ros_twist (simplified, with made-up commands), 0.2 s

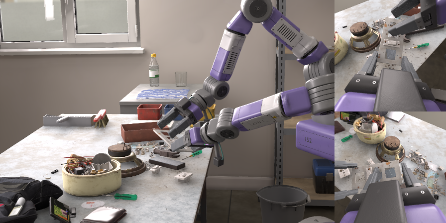R 531 -386 119, 83 -10 -55, 4 -97 24, 62. L 528 -275 81, 19 -85 -50, -97 -9 -22, 67. Camera 1349 1157 572, -46 -86 -22, -88 48 -3

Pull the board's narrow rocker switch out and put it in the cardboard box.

right_twist: {linear: {x: -0.016, y: 0.029, z: 0.057}, angular: {x: -0.11, y: 0.07, z: 0.13}}
right_gripper: {position: 0.062}
left_twist: {linear: {x: 0.000, y: 0.000, z: 0.000}, angular: {x: 0.00, y: 0.00, z: 0.00}}
left_gripper: {position: 0.052}
